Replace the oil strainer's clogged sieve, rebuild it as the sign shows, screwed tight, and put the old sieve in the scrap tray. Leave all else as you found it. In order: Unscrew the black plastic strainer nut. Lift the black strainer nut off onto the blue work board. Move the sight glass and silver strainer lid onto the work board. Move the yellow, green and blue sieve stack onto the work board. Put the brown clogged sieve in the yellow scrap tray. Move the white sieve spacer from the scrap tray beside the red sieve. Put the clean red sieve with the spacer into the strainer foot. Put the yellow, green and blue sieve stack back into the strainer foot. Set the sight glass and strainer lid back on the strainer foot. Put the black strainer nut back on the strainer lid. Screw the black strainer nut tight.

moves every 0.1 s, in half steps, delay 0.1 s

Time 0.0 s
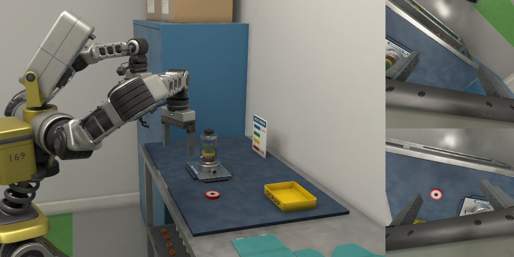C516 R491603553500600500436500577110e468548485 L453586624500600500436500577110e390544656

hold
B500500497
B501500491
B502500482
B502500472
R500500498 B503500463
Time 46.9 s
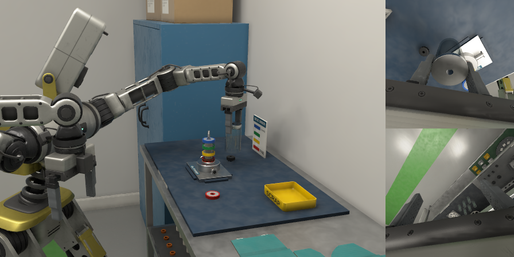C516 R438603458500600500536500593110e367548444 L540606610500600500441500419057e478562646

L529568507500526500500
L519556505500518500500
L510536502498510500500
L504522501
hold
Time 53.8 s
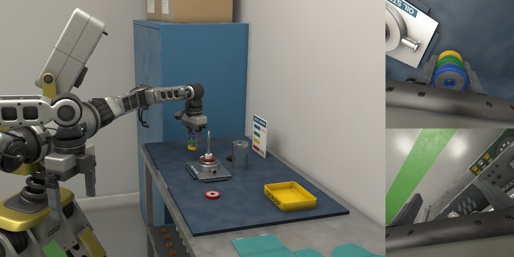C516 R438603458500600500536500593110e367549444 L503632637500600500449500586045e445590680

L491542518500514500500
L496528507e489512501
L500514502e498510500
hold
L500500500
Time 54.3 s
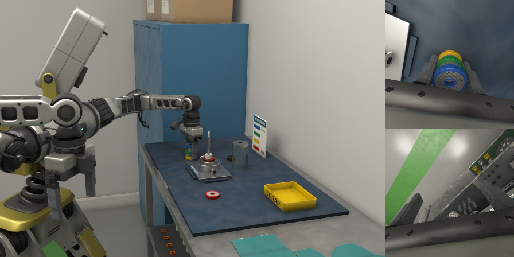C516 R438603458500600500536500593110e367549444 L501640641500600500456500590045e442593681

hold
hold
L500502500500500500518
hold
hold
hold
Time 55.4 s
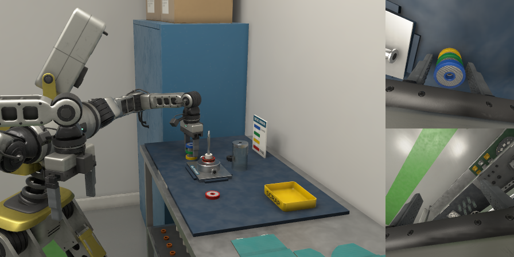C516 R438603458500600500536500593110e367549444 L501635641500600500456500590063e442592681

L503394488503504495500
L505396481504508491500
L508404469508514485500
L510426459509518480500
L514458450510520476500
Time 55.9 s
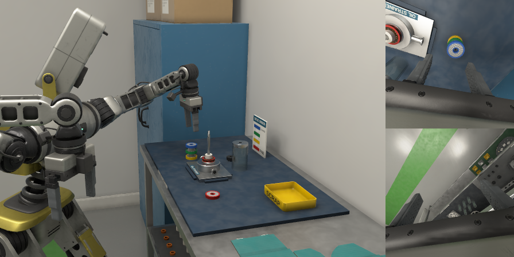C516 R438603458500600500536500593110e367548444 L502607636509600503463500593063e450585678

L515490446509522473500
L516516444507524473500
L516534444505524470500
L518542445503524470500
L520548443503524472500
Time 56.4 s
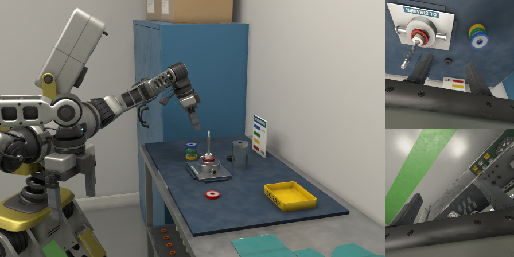C516 R438603458500600500536500593110e367548444 L506606621534594507483499599063e454581675

L525554440501522471500
L531562442501522471500e510500492
L539568450500520475500e515498491
L540560462498514481500
L531546481498508491500
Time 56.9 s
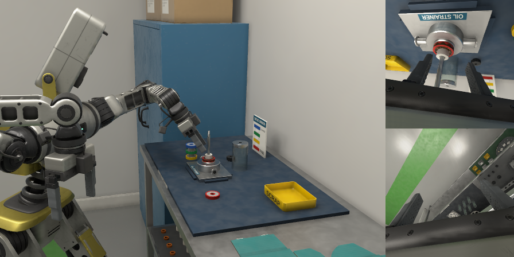C516 R438603458500600500536500593110e367548444 L515623605559580498505499600063e458582673

L520526495
L508510500
hold
hold
L500500500500500500460
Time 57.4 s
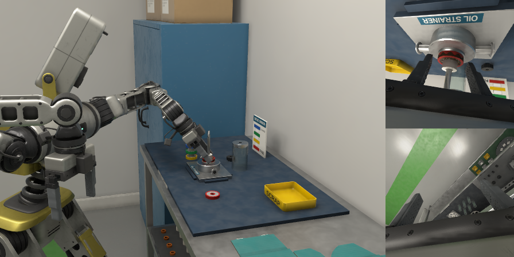C516 R438603458500600500536500593110e367548444 L519628603561579496507500600063e459582673

L500500500500500500460
L500500500500500500460
L500500500500500500490
L500498500500500500490
L500490500500500500490
L500476500
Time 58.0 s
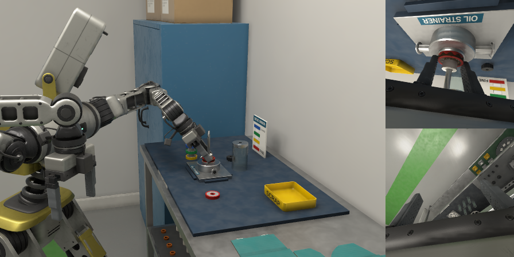C516 R438603458500600500536500593110e367548444 L519628603561579496507500600044e459582673

L500454500
L500434500
L500418500
L502410500
L502406499e507464489
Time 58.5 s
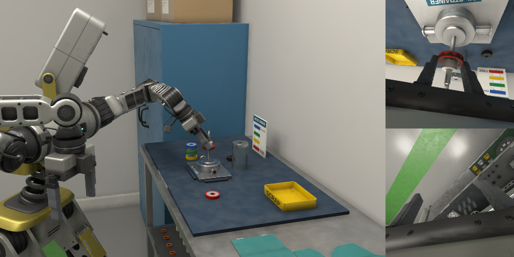C516 R438603458500600500536500593110e367548444 L519611603561579496507500600044e459578672

L503408497
L511422490500500498500
L521442481500502500500
L537466466500506500500
L551490451500508498500
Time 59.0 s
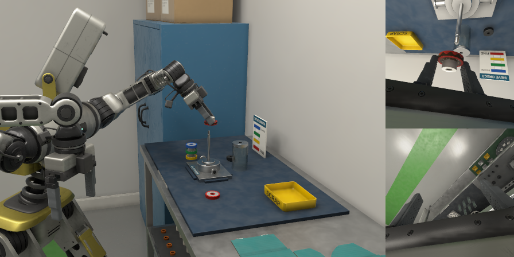C516 R438603458500600500536500593110e367548444 L522591600561579495509500600044e464568666

L564516440500510498500
L570534435500510500500e542478448
L572546433498510500500
L572552433499510498500
L572556433500512498500
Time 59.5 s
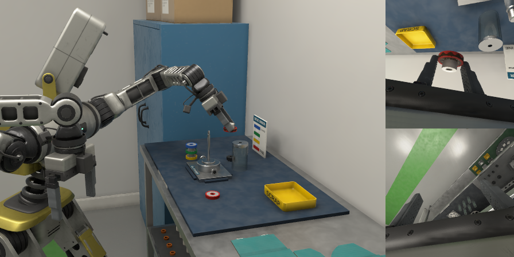C516 R438603458500600500536500593110e367548444 L540598583560579490517500598044e476564651

L570554433500512500500
L570554433498510500500
L570554433499510498500
L570554433500510498500
L570554433500510500500
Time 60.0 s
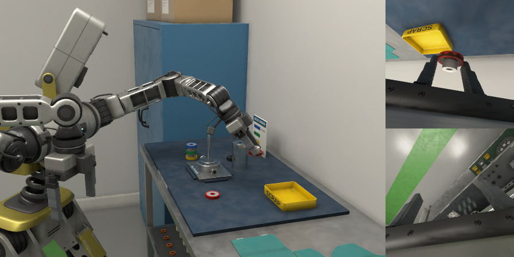C516 R438603458500600500536500593110e367548444 L559612565559579484527499596044e487569631

L570554433498512500500
L569552437499512498500
L561546445500508498500
L550538455500506498500
L535526467500506498500
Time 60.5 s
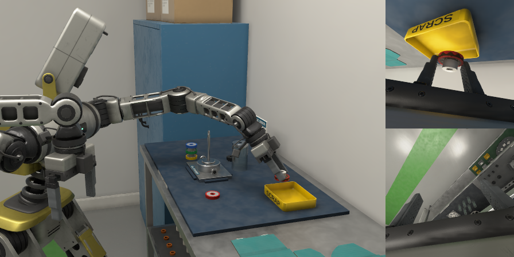C516 R438603458500600500536500593110e367548444 L575625549557579479535500594044e492577612

L521516481
L510506492
hold
hold
hold
hold
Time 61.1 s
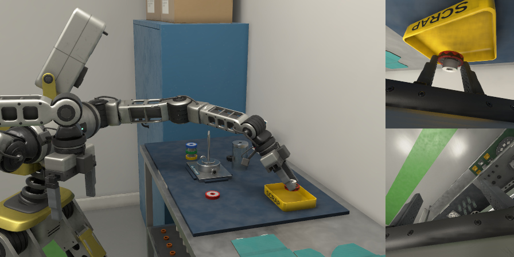C516 R438603458500600500536500593110e367548444 L581629544557579477538499593044e492582601

L496508501
L491520502
L493534502
L498540501
L500536500
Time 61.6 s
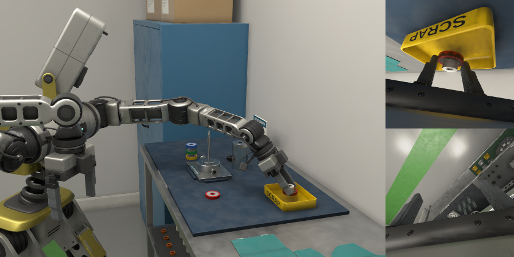C516 R438603458500600500536500593110e367548444 L579634545557579477538499593044e493583603

L500524500
L500510500
hold
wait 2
L500502500500500500512
hold
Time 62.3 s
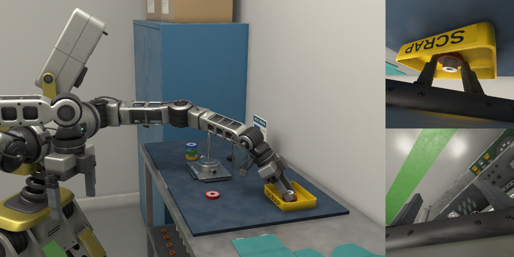C516 R438603458500600500536500593110e367548444 L579638545557579477538499593044e493586603

hold
hold
hold
L500494500
L502488500
L502484500
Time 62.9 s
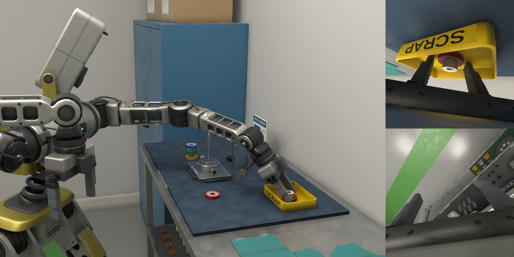C516 R438603458500600500536500593110e367548444 L579637545557579477538499593056e493586603

L500484500
L500490500
hold
hold
L500500500500500500460
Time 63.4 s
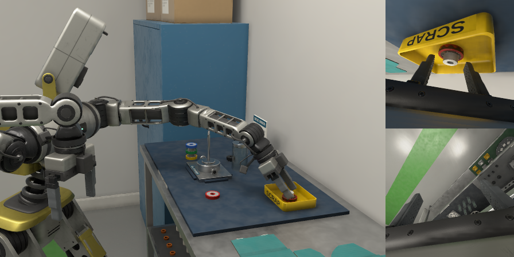C516 R438603458500600500536500593110e367548444 L580635545557579477538499593056e493585603

L500500500500500500460
L500500500500500500460
hold
L500498500
L498492500
L494482501
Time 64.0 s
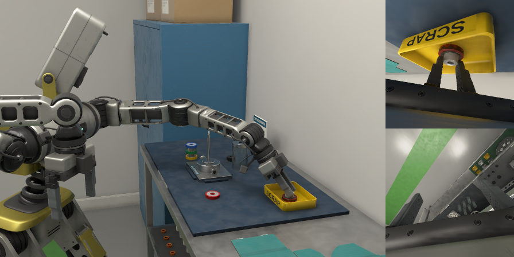C516 R438603458500600500536500593110e367548444 L579635545557579477538499593024e493584603

L479478503500502500500
L458478504500504500500
L430484508500506500500e495460569
L411492511500506502500
L400500513500506502500
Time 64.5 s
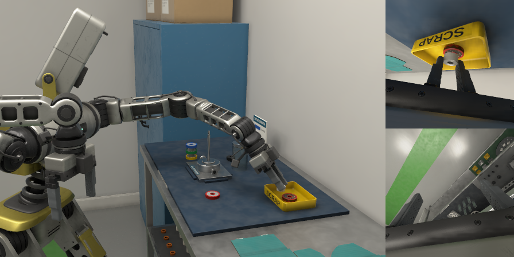C516 R438603458500600500536500593110e367549444 L570630546557578476540499592024e492578613

L397504510500508502500
L395508509500508502500
L394508511500508500500
L396510512502508500500
L401510511501506502500
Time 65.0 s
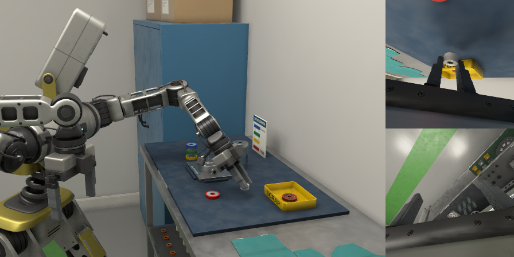C516 R438603458500600500536500593110e367549444 L542631549555578471546500589024e488573631

L414508508500506502500
L428506507e491492518
L452504505500504500500
L471502501
L487502501
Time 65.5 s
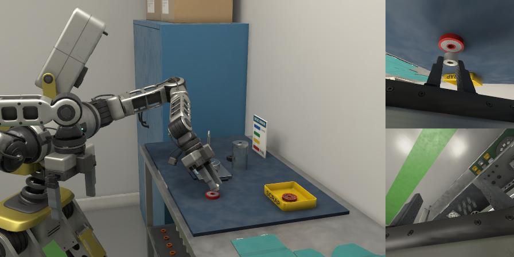C516 R438603458500600500536500593110e367548444 L521632551554578469551500586024e486572638

hold
L500500500
hold
L500502500
L502508499
L504514499
L504516499
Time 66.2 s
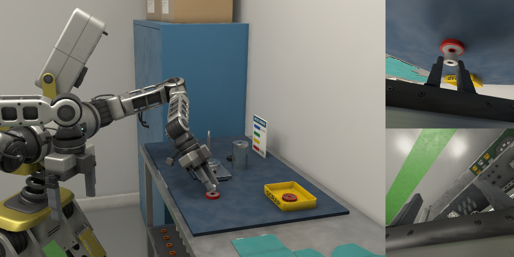C516 R438603458500600500536500593110e367548444 L520633551553579469551500586024e486572638

L502514499
L500508500
hold
hold
L500500500500500500539
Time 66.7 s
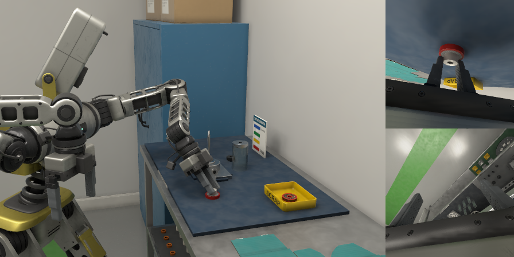C516 R438603458500600500536500593110e367548444 L520636551553579469551500586024e486573638

hold
hold
hold
L500504500
L500508500
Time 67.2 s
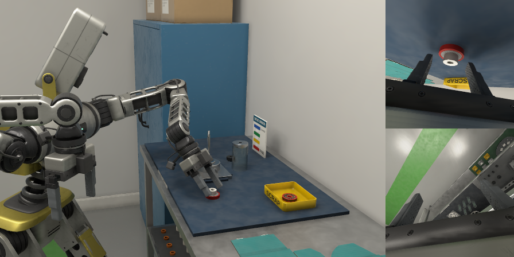C516 R438603458500600500536500593110e367548444 L520636551553579469551500586063e486574638

L500512500
L500514500
L500510500
L500504500
hold
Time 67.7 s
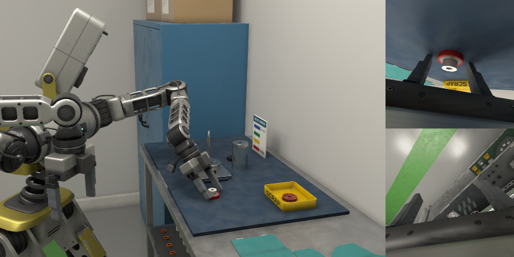C516 R438603458500600500536500593110e367548444 L520639551553578469551500586063e487575637

hold
L500500500500500500460
L500500500500500500460
L500500500500500500460
L500500500500500500490
L500496500500500500490
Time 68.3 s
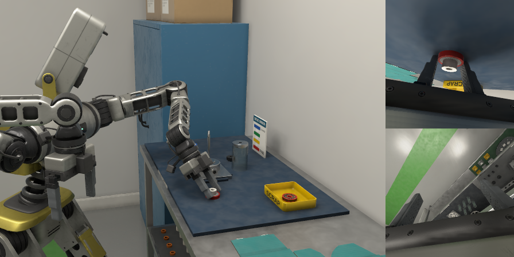C516 R438603458500600500536500593110e367548444 L520639551553578469551500586043e487575637

L500486500500500500490
L499470504500498500500
L499452512500496500500
L500438527502494500500
L499428545500488500500
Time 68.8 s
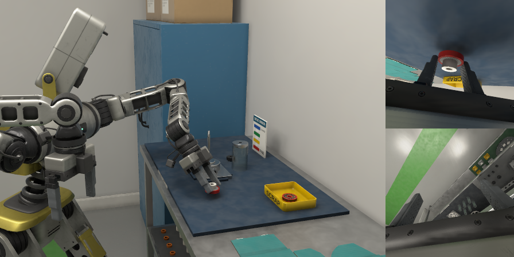C516 R438603458500600500536500593110e367548444 L520633552554578469550500587043e486572639

L499426562500484500500
L498430574500482500500
L499436580500480500500e457486557
L499440586502478500500
L499444588502476500500
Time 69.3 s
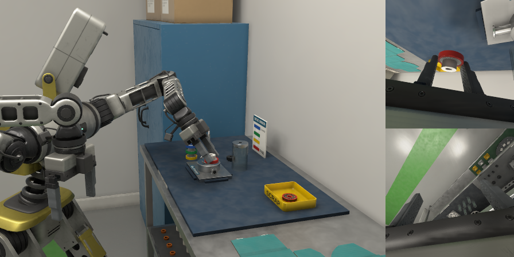C516 R438603458500600500536500593110e367549444 L520614569558578477537500593043e476567653

L499446588500476500500
L499450588500478500500
L497456586500478500500
L498466576502480500500
L499480562502484500500
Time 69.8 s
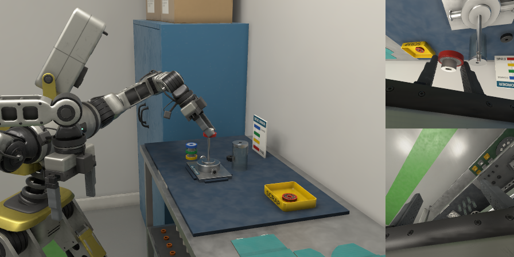C516 R438603458500600500536500593110e367549444 L519599593561578490516500599043e464570666

L500494541500488500500
L501506523
L500508510
hold
L500502500500498500500
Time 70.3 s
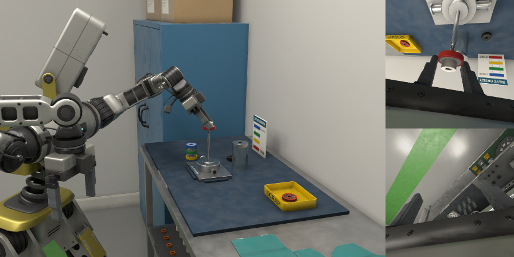C516 R438603458500600500536500593110e367549444 L519598603562579495508500600043e460574671

hold
hold
L500508500
L500518500
L500526500
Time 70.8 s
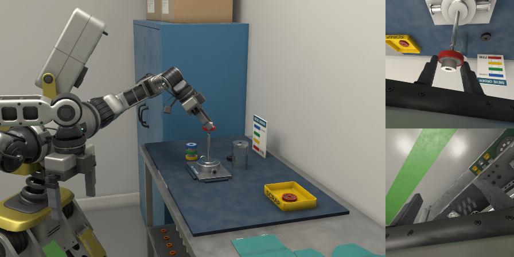C516 R438603458500600500536500593110e367548444 L519599603562579496507500600043e460574671

L500532500
L500542500
L500552500
L500564500
L500572500
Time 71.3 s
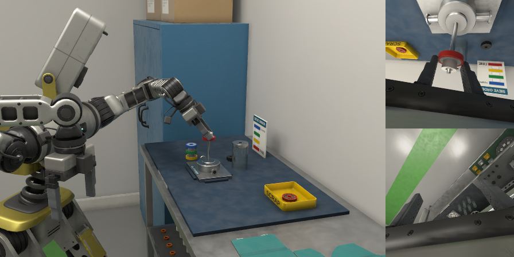C516 R438603458500600500536500593110e367548444 L519611603562579496507500600043e459579672

L500572500e495510505
L500564500
L500544500
L498528501
L498512500
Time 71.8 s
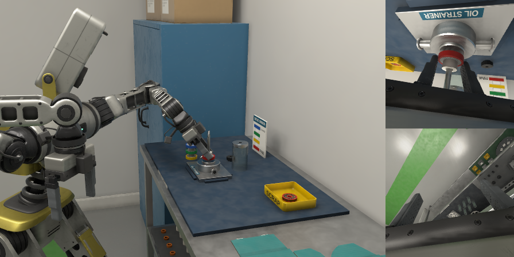C516 R438603458500600500536500593110e367549444 L519627603562579496507500600043e459582673

hold
L500502500
hold
L500502500500500500520
hold
hold
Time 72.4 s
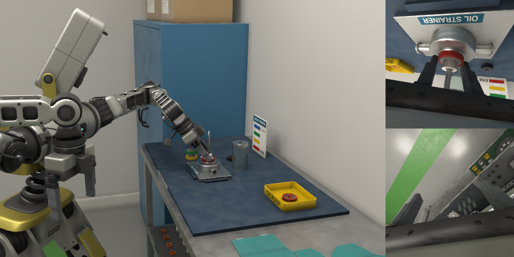C516 R438603458500600500536500593110e367549444 L519628603562579496507500600063e459582673

hold
L500498502
L493490504500500502500
L482480508501498504500
L470472523502492511500
L461470540500486518500
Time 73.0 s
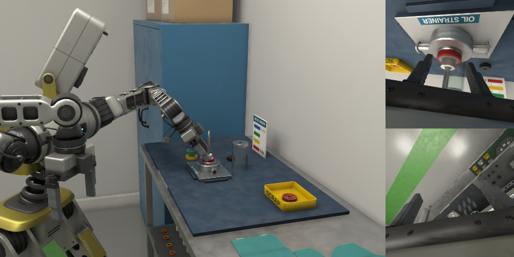C516 R438603458500600500536500593110e367549444 L516625605560580497505499600063e456582674

L465478551500480525500
L472490555500478527500
L478496554497478528500
L480500555497478528500
L481504553497478528500
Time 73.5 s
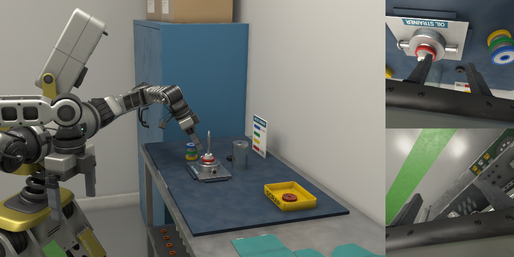C516 R438603458500600500536500593110e367549444 L508621617542591504489500599063e451585677

L483504551495478528500
L485504552494478525500
L485506552492480525500
L486508550491480527500
L488506549492478525500
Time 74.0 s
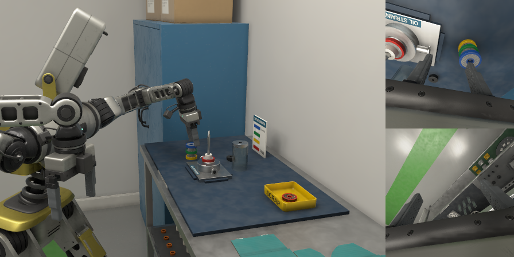C516 R438603458500600500536500593110e367549444 L503622633514599504467501595063e446589679

L490504539493482519500
L493504527495488513500
L497502514498494508500
hold
hold
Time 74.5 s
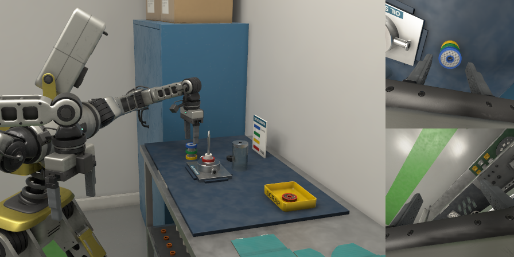C516 R438603458500600500536500593110e367549444 L501623641500600500456500590063e445590680

hold
L500510500
L500524500
L500540500
L500552502
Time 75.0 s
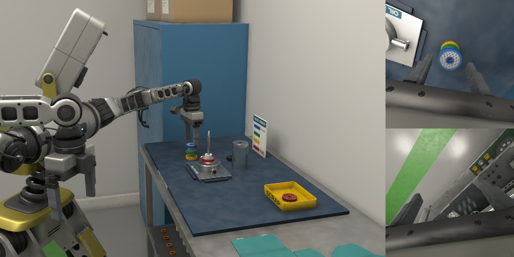C516 R438603458500600500536500593110e367549444 L501627641500600500456500590063e444591680

L500556502
L500550500
L500536500
L500524500
hold
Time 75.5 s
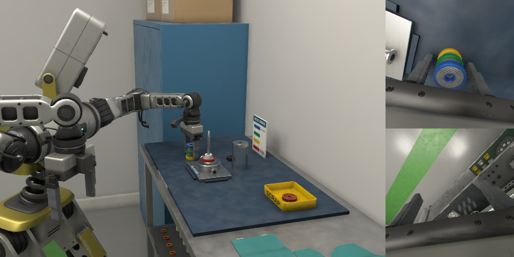C516 R438603458500600500536500593110e367549444 L501639641500600500456500590063e442592681

hold
hold
L500500500500500500460
L500500500500500500460
L500500500500500500460
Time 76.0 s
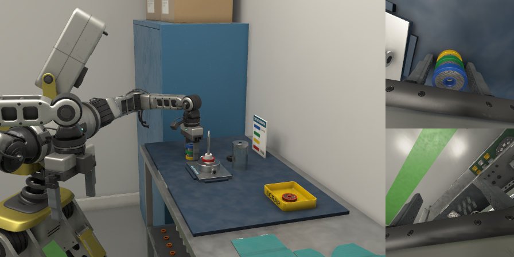C516 R438603458500600500536500593110e367549444 L501640641500600500456500590045e442592681

L500500500500500500490
L500496500500500500490
L500486500500500500490
L500468498
L501448494500498500500
L505430489500492500500
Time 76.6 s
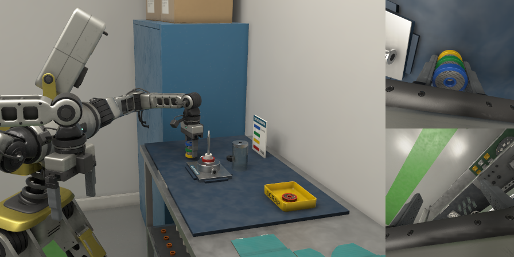C516 R438603458500600500536500593110e367549444 L501637641500600500456500590045e442592681

L509414480500484500500
L514412466500476500500
L519420457500470500500
L520434453500466500500e546452472
L520448451500464500500e540450473
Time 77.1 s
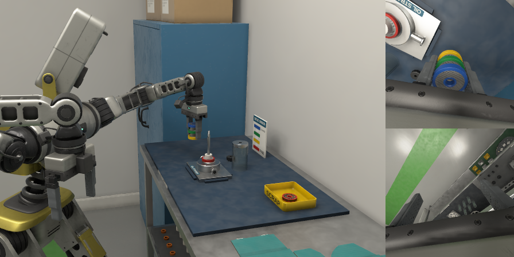C516 R438603458500600500536500593110e367549444 L504615634500600500441500581045e452584677

L521460449500464500500
L521468449498464500500
L521472449498464500500
L520474451500464500500
L520476451500464500500
